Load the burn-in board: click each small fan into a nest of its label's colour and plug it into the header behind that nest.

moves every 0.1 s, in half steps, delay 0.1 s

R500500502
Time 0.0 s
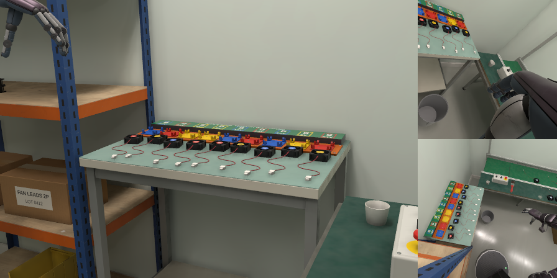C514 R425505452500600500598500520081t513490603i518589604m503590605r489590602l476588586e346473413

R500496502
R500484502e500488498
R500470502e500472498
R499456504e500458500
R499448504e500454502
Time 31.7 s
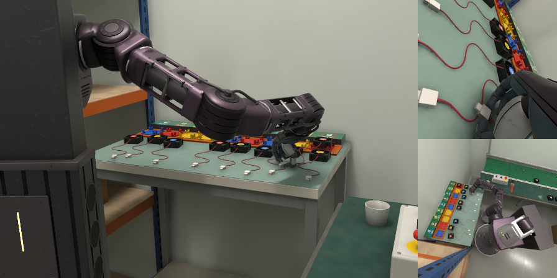C514 R551590534514598512453496588008t514525591i515554592m505536562r492534555l482533550e507540469

Ri500495500
Ri500495500
Rt500498499i500498499
Rt501501498i501496498m500500498r500500498l500500498
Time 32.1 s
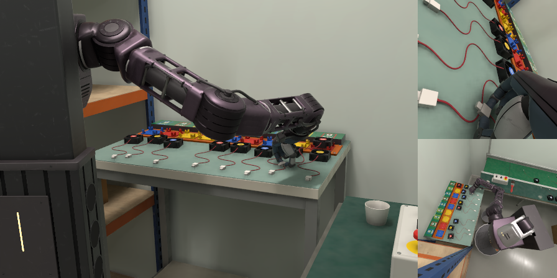C514 R551590534514598512453496588004t514527591i515550592m505536562r492534555l482533550e507540469

Rt501505497i501494496m500500497
Ri501495497r500500497
Rt500507498i501494498m500500497l501500498
Rr500500498
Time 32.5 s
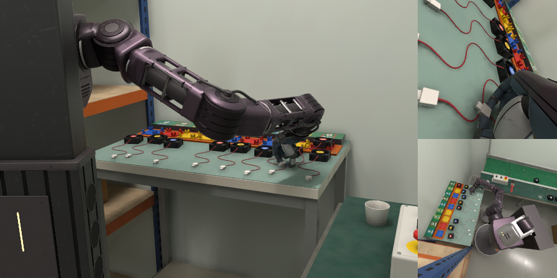C514 R551590534514598512453496588003t515528590i515549591m505537559r492533553l482533548e507540469

Rm500500497r500500498l501500498
Ri501494497r500500498l500500498
hold
Rt501506497m500500498r500500498l500500498
R498494502
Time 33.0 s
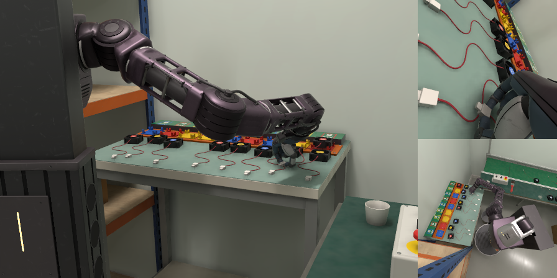C514 R551590534514598512453496588002t514528590i515549591m505537556r492533550l482533545e507540469

R500482502
R503464507501500496500m500501498r500501499l500501499
R510444512504500493500
R511446515504500491500
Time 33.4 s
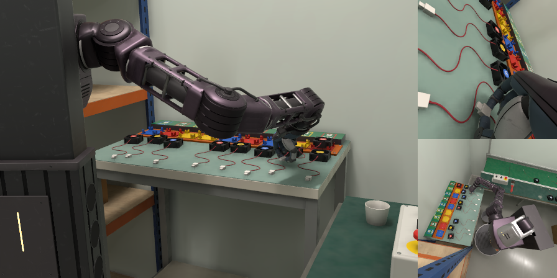C514 R552584535516598513453496588003t514528590i515549591m505537553r492534548l482534544e508538468

R506470509
R501492504t501506498r499501499l500501499
hold
hold
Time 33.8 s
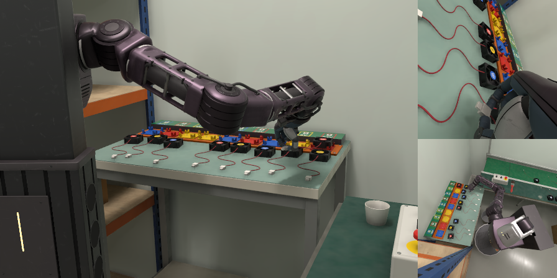C514 R553580536518597514453496588003t514528590i515549591m505538553r491535548l482535543e508537468

R522480523506504489500e511492508
R546464546511512478500r500501499e516494520
R556466556514520472500e512512529
R552480555513526474500e504526529
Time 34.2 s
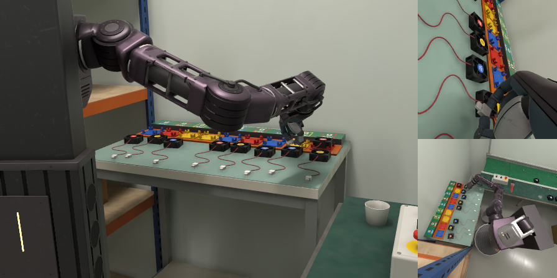C514 R561575543531594518459496591003t515528590i515549591m505538553r491536547l482535543e510537471

R545490550511530476500e502522523
R541494549509532475500
R539498549507534475500
R539500549507534477500
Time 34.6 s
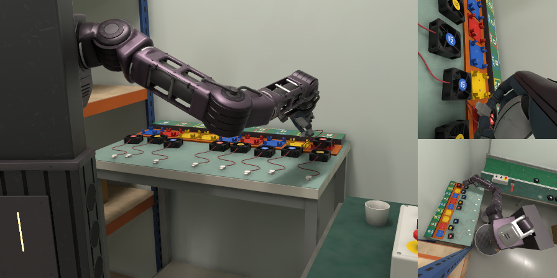C514 R571573553549586515479495598003t515528590i515549591m505538553r491536547l482535543e511540476

R538500546506534479500
R537502548504534478500
R535504550502536478500
R536504552502536480500
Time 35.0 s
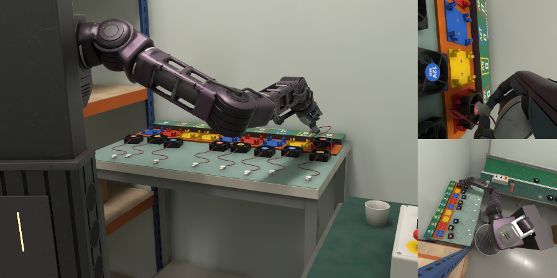C514 R579574562563577504501493600003t515528590i515549591m505538553r491536547l482535543e513543483

R538504555502536482500
R541506559501538486500i502493496
R546510564500540490500
R549512569501540494500
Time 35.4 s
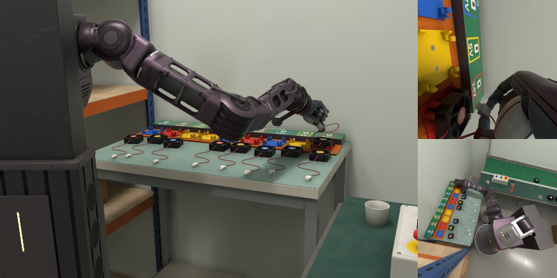C514 R588575573569571488526491596003t515528590i516549591m505538553r491536547l482535543e514548501

R549516569503534496500
R544520566502528498500
R532520553500518500500
R517516538500508500500
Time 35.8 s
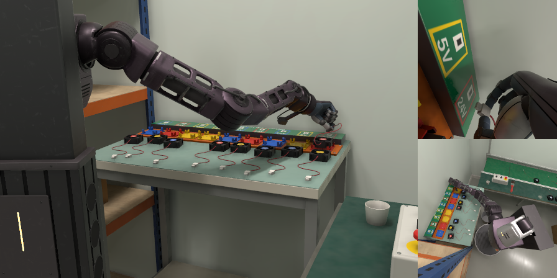C514 R597579585566570475545490589003t515528590i517549591m505538553r491536547l482535543e513547525

R505510517
R499504506
hold
hold
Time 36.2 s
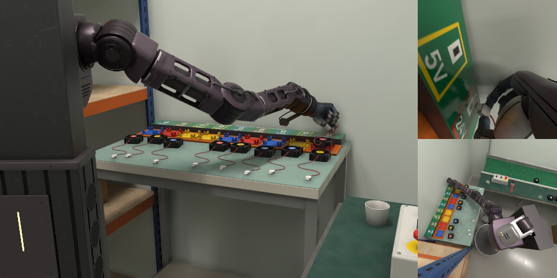C514 R598580588566570474545489588003t515528590i517549591m505538553r491536547l482535543e513546530

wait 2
R498498498
R499498496
hold
R496498497
hold
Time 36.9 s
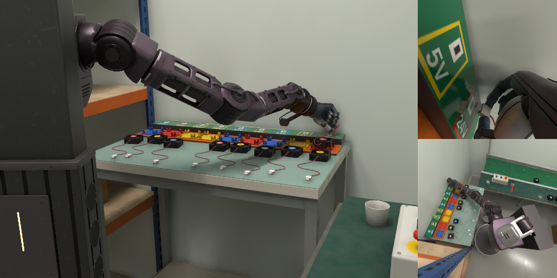C514 R598580587566570474545489588003t515528590i517549591m505538553r491536547l482535543e513546529

hold
hold
R500502498500504500500
R503504496502508498500
R503506496
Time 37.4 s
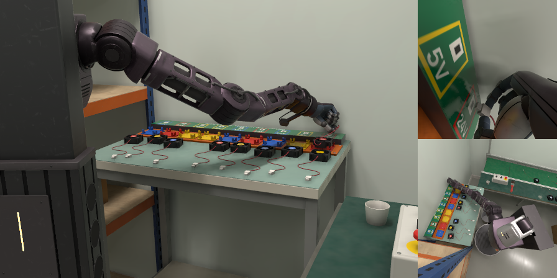C514 R598581587566570473547489588003t515528590i517549591m505538553r491536547l482535543e512546531

hold
R498502500
R496502499
hold
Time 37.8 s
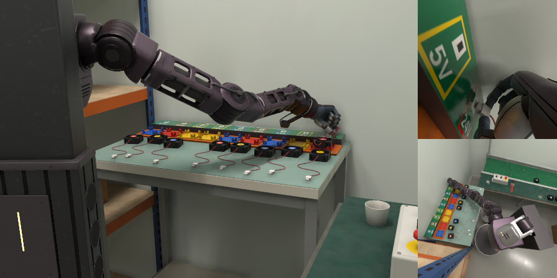C514 R599582587566570473548488587003t514528590i517549591m505538553r491536547l482535543e512546531

R496500499500502500500
hold
hold
R496498499
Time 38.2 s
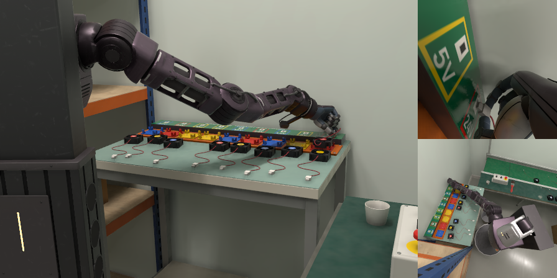C514 R599582587565570472549488586003t514528590i517549591m505538553r491536547l482535543e512546531

hold
hold
R496500501
R494500501
